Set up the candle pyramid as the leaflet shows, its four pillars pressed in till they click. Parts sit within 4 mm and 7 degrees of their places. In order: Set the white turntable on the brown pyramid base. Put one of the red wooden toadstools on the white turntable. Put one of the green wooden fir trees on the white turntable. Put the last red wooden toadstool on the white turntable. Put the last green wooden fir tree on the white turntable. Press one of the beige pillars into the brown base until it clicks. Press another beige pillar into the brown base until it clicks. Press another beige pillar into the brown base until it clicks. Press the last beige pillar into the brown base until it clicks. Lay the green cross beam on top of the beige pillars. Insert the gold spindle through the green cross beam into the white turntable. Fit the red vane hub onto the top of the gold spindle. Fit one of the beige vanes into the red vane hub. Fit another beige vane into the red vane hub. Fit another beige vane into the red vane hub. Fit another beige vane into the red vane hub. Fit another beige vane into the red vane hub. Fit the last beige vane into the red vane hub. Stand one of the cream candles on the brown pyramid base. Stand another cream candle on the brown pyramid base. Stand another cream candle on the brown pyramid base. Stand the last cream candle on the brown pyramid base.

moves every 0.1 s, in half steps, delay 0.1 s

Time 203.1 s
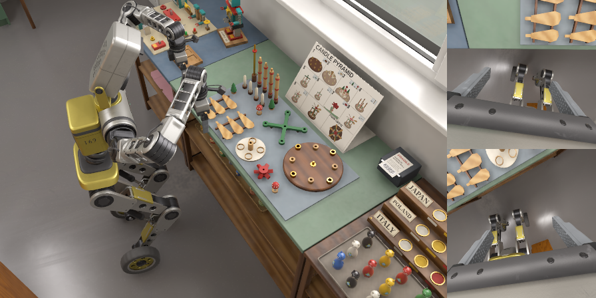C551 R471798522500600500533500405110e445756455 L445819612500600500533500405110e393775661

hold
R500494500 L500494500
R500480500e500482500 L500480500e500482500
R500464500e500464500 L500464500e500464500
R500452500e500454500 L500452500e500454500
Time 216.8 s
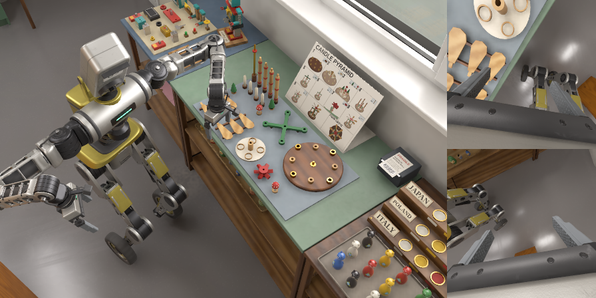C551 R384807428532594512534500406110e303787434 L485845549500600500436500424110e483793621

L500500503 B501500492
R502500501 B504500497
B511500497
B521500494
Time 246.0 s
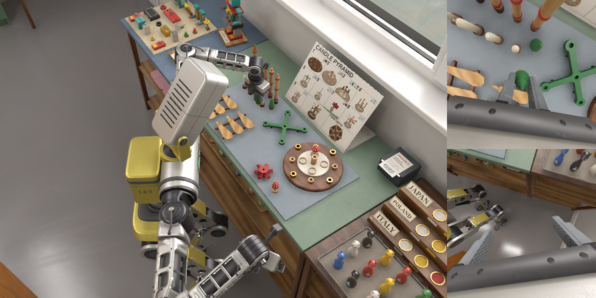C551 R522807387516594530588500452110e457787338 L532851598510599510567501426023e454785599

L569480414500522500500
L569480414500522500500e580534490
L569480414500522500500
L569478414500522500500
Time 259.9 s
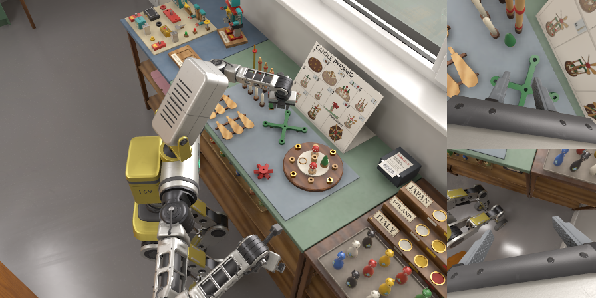C551 R522807387516594530588500452110e457787338 L552849588503593537599502487042e484801592

L467512582507474497500
L474516565505480496500
L484520545504486498500
L493518524
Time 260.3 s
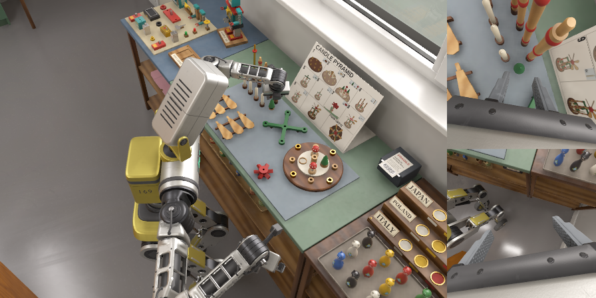C551 R522807387516594530588500452110e457787338 L546852604498591542600500505042e477799595

L498514510
hold
L500502500
hold
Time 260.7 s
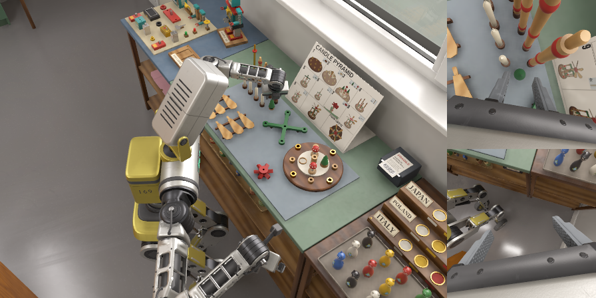C551 R522807387516594530588500452110e457787338 L546854606497591542600500506042e476799595

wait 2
L501516503
L501534506
L499552509
L499560512
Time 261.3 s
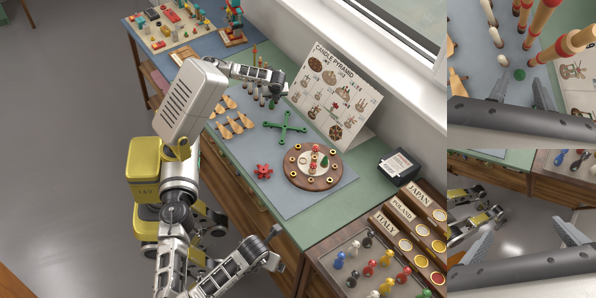C551 R522807387516594530588500452110e457787338 L546858607497591542600500506042e476800595

L498548510
L498530506
L501512503
hold
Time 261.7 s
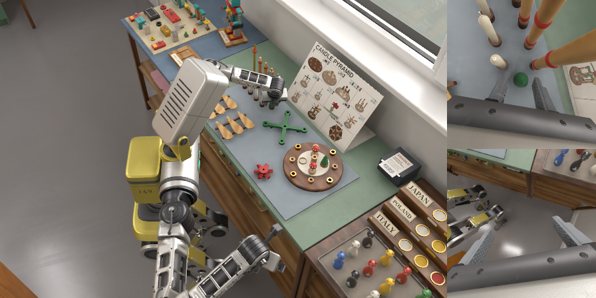C551 R522807387516594530588500452110e457787338 L545868609497591542600500506042e477803594

L500500500
hold
L500500500500500500477
hold
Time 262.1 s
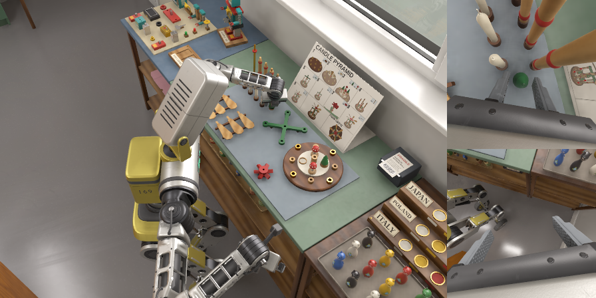C551 R522807387516594530588500452110e457787338 L546868609497591542600500506041e477803594

hold
L500500500500500500493
hold
L499494497
L501488496
L502478494
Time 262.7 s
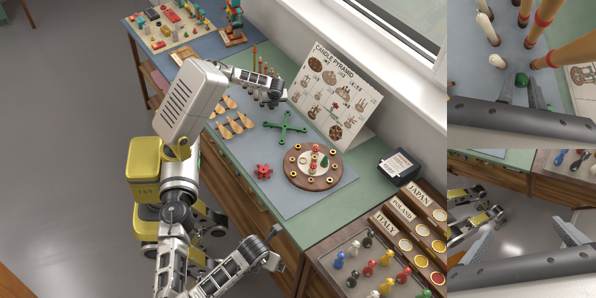C551 R522807387516594530588500452110e457787338 L546868609497591542600500506023e477803594

L503470485500504500500
L510466468500510500500e503484502
L515466450500516500500e510486500
L523470431500524500500e515498496
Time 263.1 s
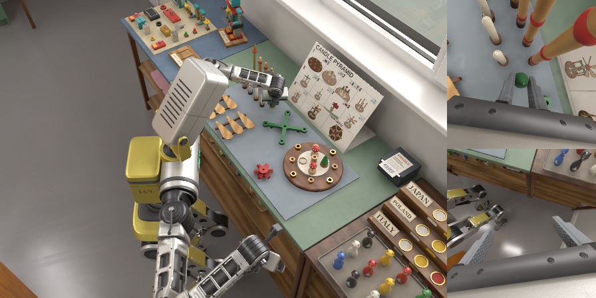C551 R522807387516594530588500452110e457787338 L546862605499591542600500503023e477801595

L529476416500532500500
L535480405500536500500
L536480399500538500500
L535482397500538500500
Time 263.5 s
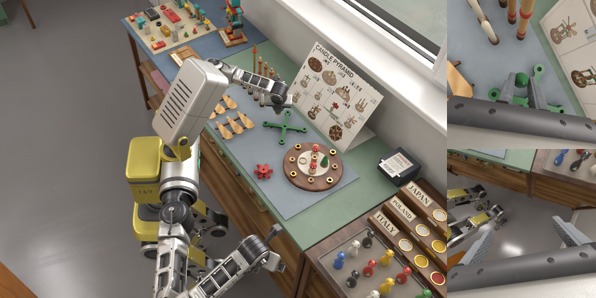C551 R522807387516594530588500452110e457787338 L552857588508591542598500481023e481801593

L534482399500538500500
L536482399499538502500
L536482399499538502500
L535482397500538500500e553504466
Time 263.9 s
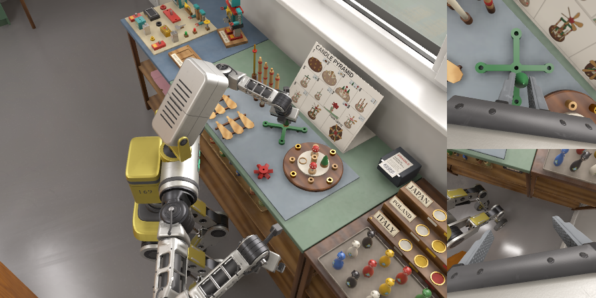C551 R522807387516594530588500452110e457787338 L560852566519591538589500454023e491804588

L535482397500538500500
L535482397500538500500
L534484399500538500500
L531488407498534499500
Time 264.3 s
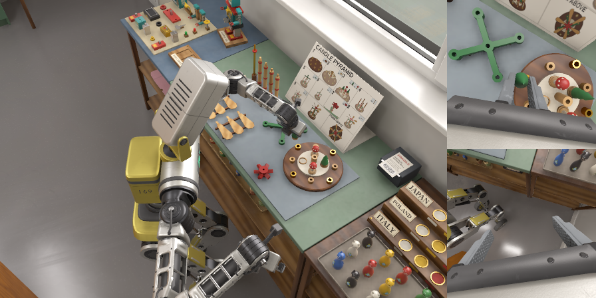C551 R522807387516594530588500452110e457787338 L567849544529591531572501431023e503806580

L525496418498530499500
L519512440500522500500
L513526460500516500500
L506536480e504510491
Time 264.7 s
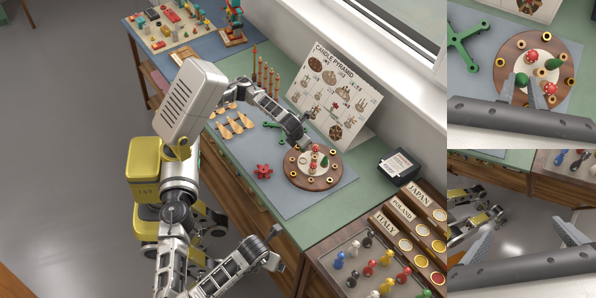C551 R522807387516594530588500452110e457787338 L572848526535591524556500417023e511807571

L502536494e499508497
L500528500
L500520500
hold
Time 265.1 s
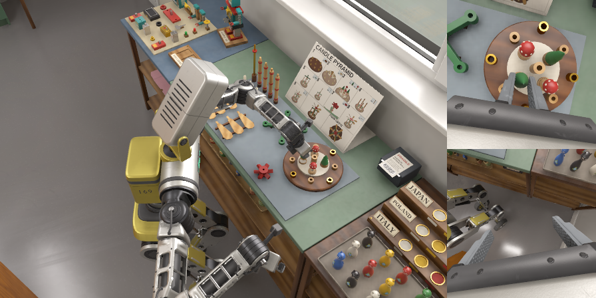C551 R522807387516594530588500452110e457787338 L573855524536591522553500415023e511810569

hold
L500500500
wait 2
L499504502
L499510502
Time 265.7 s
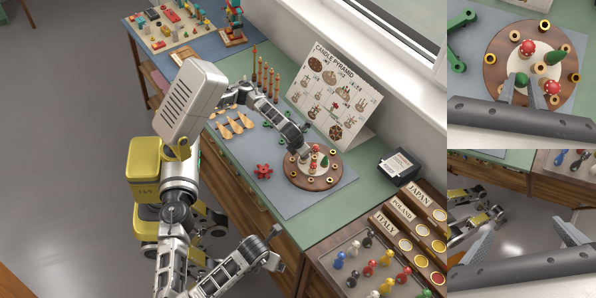C551 R522807387516594530588500452110e457787338 L573856524536591522553500415023e511810569

L500512500
L500512500
L498512499
L498512499
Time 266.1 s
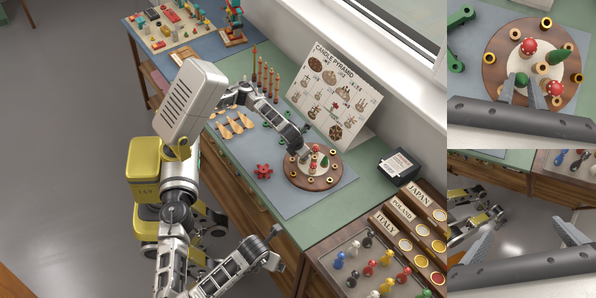C551 R522807387516594530588500452110e457787338 L573859524536591522553500415023e511811569

L500508500
hold
hold
hold
L500500500500500500514
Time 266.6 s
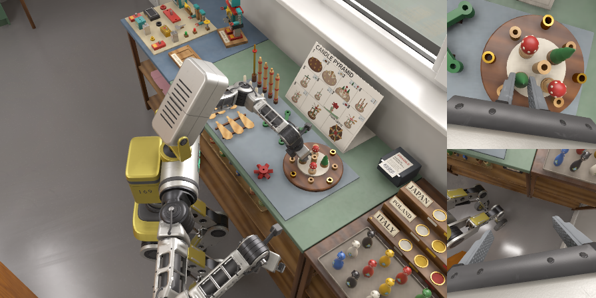C551 R522807387516594530588500452110e457787338 L573860524536591522553500415023e510812569

hold
hold
hold
L500494500
L500486500
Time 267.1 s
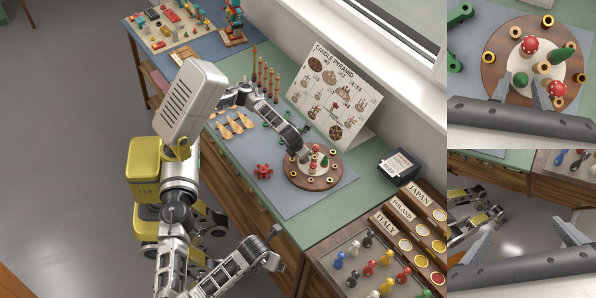C551 R522807387516594530588500452110e457787338 L573860524536591522553500415037e510812569

L500472500
L500458500
L500446507
L496440519
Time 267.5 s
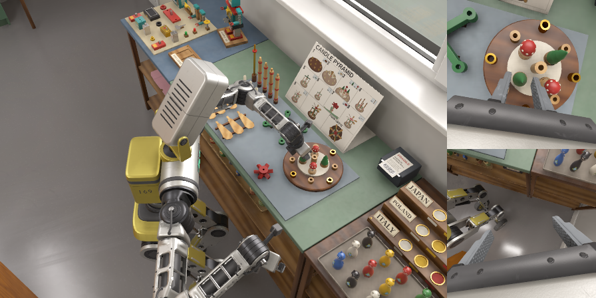C551 R522807387516594530588500452110e457787338 L573855524536591522553500415037e511810570

L491442538499498502500
L485452557498496503500
L481462580498494503500e457470551
L477470596497492505500
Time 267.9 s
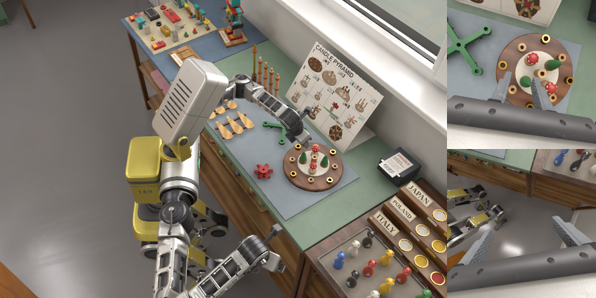C551 R522807387516594530588500452110e457787338 L571843531535591522554500416037e508805575

L474474604497492505500
L474476604497494505500
L474476604497494505500
L476474605497492505500
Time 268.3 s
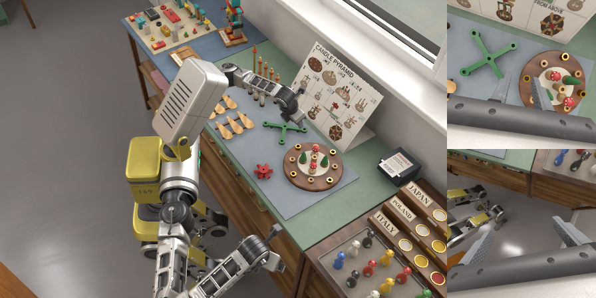C551 R522807387516594530588500452110e457787338 L566837553531593521558499419037e495800586

L476474605498492503500
L474474604498492503500
L474474604497494505500
L474474604497494505500
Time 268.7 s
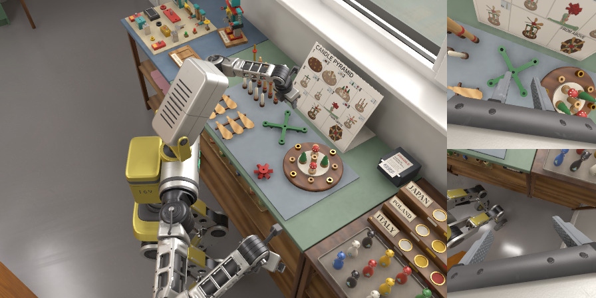C551 R522807387516594530588500452110e457787338 L561831575527594521563499422037e482795593

L474474604497492505500
L476474605497492505500
L476478601498492503500
L478482594499494504500
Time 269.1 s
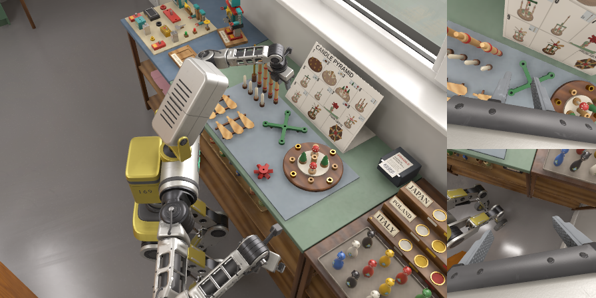C551 R522807387516594530588500452110e457787338 L556825597522596519566499425037e475792596

L481492580499494504500
L485502560
L490510539499498502500
L495512518
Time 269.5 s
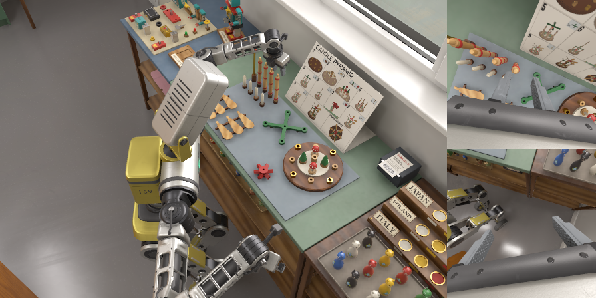C551 R522807387516594530588500452110e457787338 L552824615519596518569500428037e472791597

L499512504
hold
hold
hold
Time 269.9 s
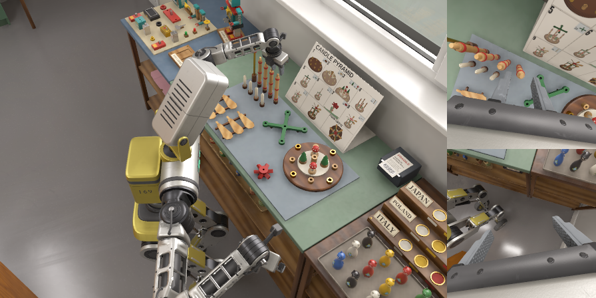C551 R522807387516594530588500452110e457787338 L551826617518597518570500428037e472791597

L500510500500498500493
L500520500
L502526501
L500528500
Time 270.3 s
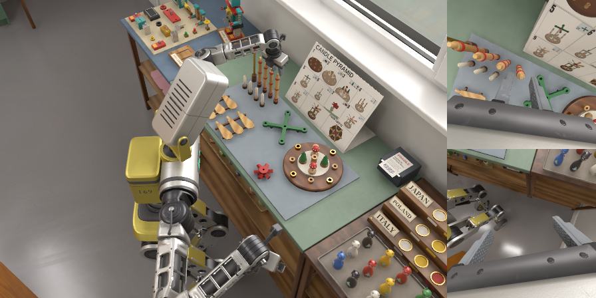C551 R522807387516594530588500452110e457787338 L551828617518597518570500429030e471792597

L500522500
L500514500
L500506500
hold
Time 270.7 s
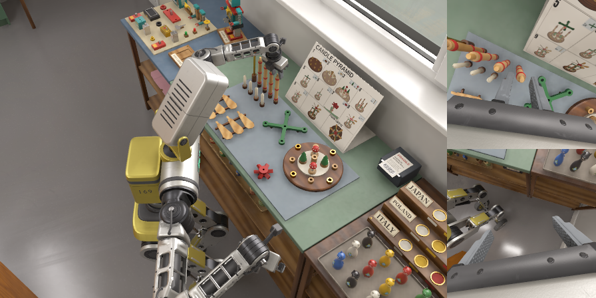C551 R522807387516594530588500452110e457787338 L551832617518597518570500429030e471792597

hold
L500500500500500500470
hold
hold
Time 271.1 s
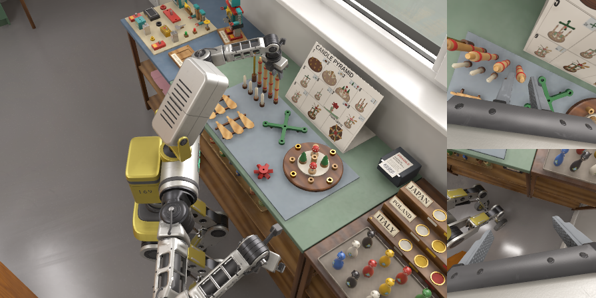C551 R522807387516594530588500452110e457787338 L551832617518597518570500429013e471792597

hold
hold
L500494500
L500488500
L500476500e502492501
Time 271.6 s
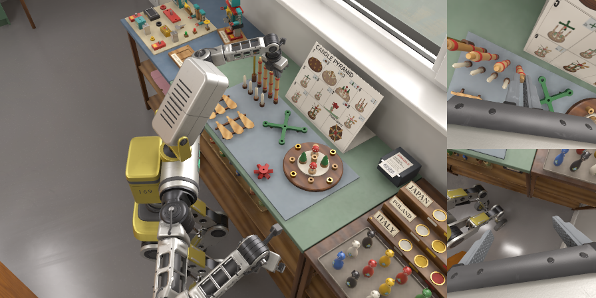C551 R522807387516594530588500452110e457787338 L551832617518597518570500429009e471792597

L501468498e504488501
L506462487500502500500
L514464473500506500500
L526466455500512500500
